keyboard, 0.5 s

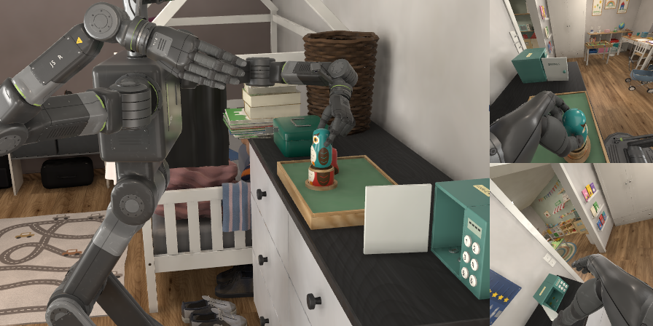R -41 184 1178, 82 38 42, 42 9 -90, 96, tips 15 -12 123, 21 106 124, 4 106 125, -13 107 122, -28 104 102. L 202 505 1727, -51 84 -19, -35 0 94, 25, tips 16 -19 124, 14 -73 125, 6 -45 63, -11 -43 56, -22 -42 51. Camera 675, -1 31 95, 100 3 0

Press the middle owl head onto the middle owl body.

R> d1 L> f25 e1 x15
